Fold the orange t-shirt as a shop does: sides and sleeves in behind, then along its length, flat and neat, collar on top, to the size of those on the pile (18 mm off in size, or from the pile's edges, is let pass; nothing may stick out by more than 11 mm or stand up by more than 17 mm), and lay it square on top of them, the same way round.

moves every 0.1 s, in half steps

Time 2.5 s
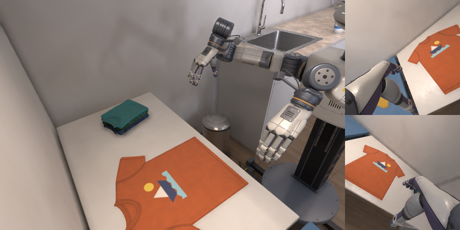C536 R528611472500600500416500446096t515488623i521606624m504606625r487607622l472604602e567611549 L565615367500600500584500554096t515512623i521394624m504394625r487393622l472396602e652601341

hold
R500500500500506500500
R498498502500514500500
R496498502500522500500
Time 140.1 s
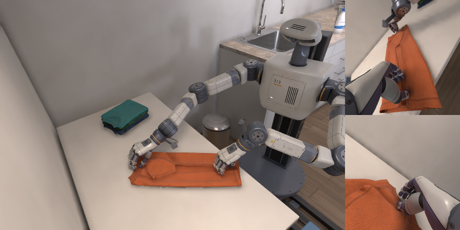C536 R445687416460589475425453454013t515534624i521562625m504562626r487562622l472564610e524653511 L543688411498600500599502513032t515477624i521429626m504429625r487429622l472426609e644664389

R493502478498488504500t501498501 L494504534500484500500
R495500478498488504500 L494504534500484500500m501499500
R495500478496488504500 L492506534500484500500
R497500478496488502500 L491506532500484500500m501500500
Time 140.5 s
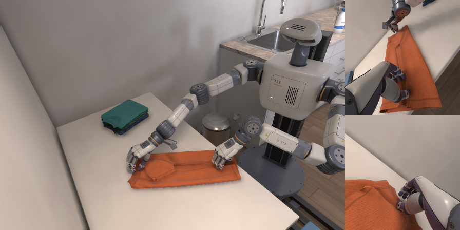C536 R444687412461587470430451448014t515533625i521562625m504562626r487562622l472564610e525653508 L542688417498600499597502524032t515476625i521429626m504429625r487429622l472426609e640664391

R499500478498488502500t501498500 L493504532500484500500t502501500m500501500
R499500478498488504500 L493504532500484500500
R501500480498490504500 L493504532500484500500
R501500482496490502500 L493504532500484500500
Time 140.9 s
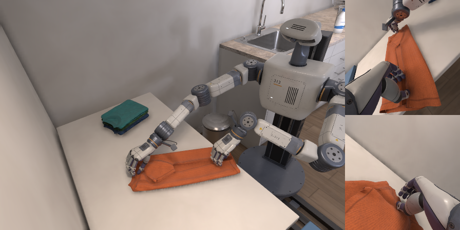C536 R444686407461586466435449444015t515531624i521562625m504562626r487562622l472564610e527652504 L540688423499600499594502535032t515476625i521429626m504430625r487429622l472426609e635665394

R501502482496490502500 L495504532500486500500t501502500
R503504480498490502500 L495504530500486500500
R503504480498490502500 L495504526500486500500
R503504482498490502500t500500501 L495504524500486500500t501501500
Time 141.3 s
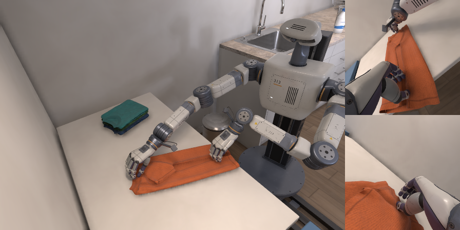C536 R445687403463585462440447440015t515532624i521562625m504562626r487562622l472564610e529652499 L540688429498600499590502544033t515477624i521429626m504430625r487429622l472426609e631665398

R505504486498490502500 L493504524500488500500
R507504488498492502500 L495504524500488500500
R505504488498492502500t500499500 L495504522500490500500t501501500
R505504488498492502500 L495504520500490500500
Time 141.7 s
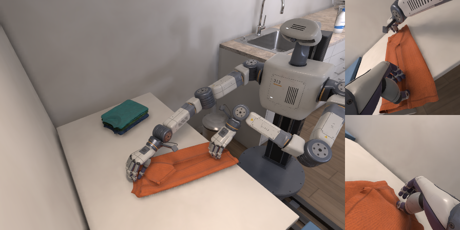C536 R446687400464583458445445437013t515533625i521562625m504562626r487562622l472564610e531652496 L539688434498600499586502551033t515478624i521429626m504430625r487429622l472426609e627665401

R505504488498494502500 L495504518500490500500m499499500
R506502492498496502500 L497504516500492500500
Rt500497500 Lt501500500
R500502498500498500500
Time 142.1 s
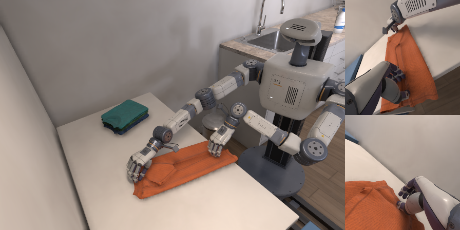C536 R447687399464583456447444436013t515534624i521562625m504562626r487562622l472564610e532653495 L538688436498600499584502555033t515478624i521429626m503429625r487429622l472426609e625666404

hold
Rt500497501 Lt501500500
Rt500497501 Lt501499500m501500501
hold
Rt500496501
hold
R500494500 L498498500
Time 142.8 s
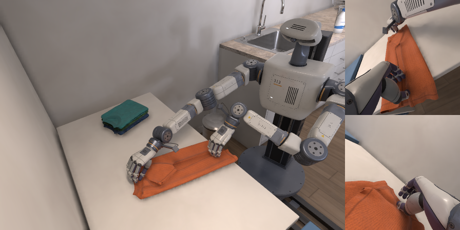C536 R447687399465583456448444436014t515533624i521562625m504562626r487562622l472564610e533653494 L538688436498600499584502555033t515477624i521429626m504430626r487429622l472426609e625666404

R502478502500500498500 L500488500500498502500
R504460504500500496500 L500478500500498504500
R510448506500500494500t500501500 L504468498500498506500t500500501
R520442507500500492500t500498500i500504500m500504500r500504500l500504500 L508462496502498506500t499502500i500498500m500498499r500498500l500499500
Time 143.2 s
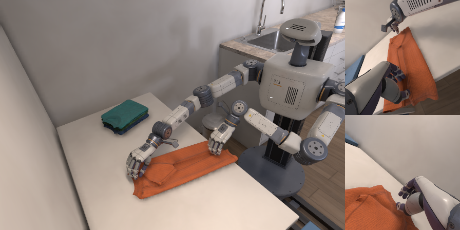C536 R449680399467584457446445436017t515530625i521562625m504562626r487562622l472564610e529650500 L538684436496600499583504556032t516477624i521429626m504429626r487429622l472426609e624664403

R531440511502500492500t500499500 L510460492502498506500
R541440514502500492500t500497500i500504500m500504500r500504500l500504500 L512456489502498506500r500498500l500498500e507478482
R553442518500500492500 L517454485500498508500e513466473
R563444521500500490500t500497500i500502500m500502500r500503500l500502500 L523452481500496508500t500501500i500499500m500499500r500499500e520454465
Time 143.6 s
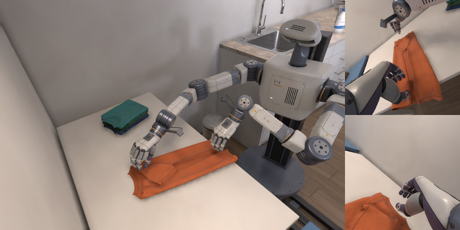C536 R457668402471586457443449436023t515528625i521566625m504566626r487566622l472568610e523646511 L541675434491600500582507557036t515479624i521427626m504427625r487427622l472425609e626660400

R573448523501498488500m500502500 L529456477502496508500t500501500e530454461
R581458524501498488500t500498500i500503500m500503500r500503500l500503500 L533460472504498508500t500502500i500499500m500499500r500498500l500499500e536460460
R587466524501498488500i500502500e486482551 L537462468502498510500i500499500m500499500
R591472526501500488500t501497500i500503500m500503500r500502500l500503500 L538464466502496510500i500499500m500499500l500498500
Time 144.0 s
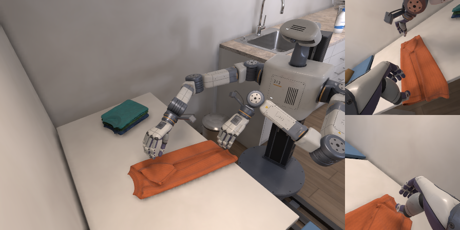C536 R473659407478588458440453435028t514525625i521569625m504569626r487570622l473571610e520643523 L547666429485599502580512559039t515480624i521426626m504426625r487425622l472424609e633652392

R595476528501500488500 L542470464502496508500t500501500i500499500m500499500
R599480529501498488500t500497500i500502500m500502500r500502500l500502500 L544472462502496508500t500501500i500499500m500498500r500499500
R601484529501498488500 L546476460502498510500i500499500
R599488527501498488500t500498500i500502500m500502500r500503500l500502500 L546480462502498510500t500502500i500498500r500499500l501499500e563502469
